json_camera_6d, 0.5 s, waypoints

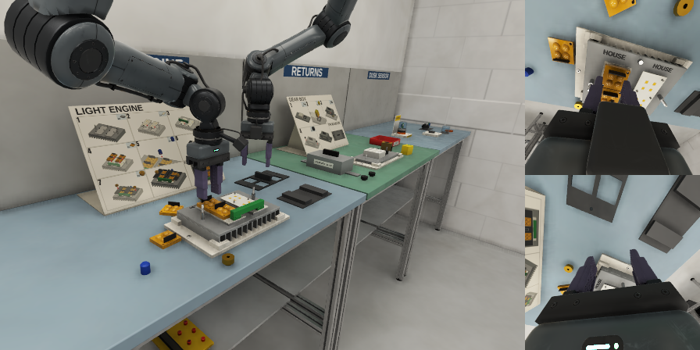R -19 -41 943, -5 95 32, 99 8 -8, 61. L -130 39 754, -4 94 33, 61 -23 76, 36. Base. Camera 381, 5 -95 -32
{"right": {"position": [-0.019, -0.041, 0.943], "rotation": [0.098, -0.314, 0.944, 0.994, 0.077, -0.077], "gripper": 0.061}, "left": {"position": [-0.130, 0.039, 0.754], "rotation": [-0.792, -0.233, 0.565, 0.610, -0.235, 0.757], "gripper": 0.036}, "base": [0.000, 0.000, 0.000]}

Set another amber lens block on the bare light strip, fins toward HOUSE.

{"right": {"position": [-0.019, -0.041, 0.943], "rotation": [0.098, -0.314, 0.944, 0.994, 0.077, -0.077], "gripper": 0.061}, "left": {"position": [-0.166, 0.044, 0.710], "rotation": [-0.991, -0.002, -0.137, -0.128, -0.330, 0.935], "gripper": 0.017}, "base": [0.000, 0.000, 0.000]}
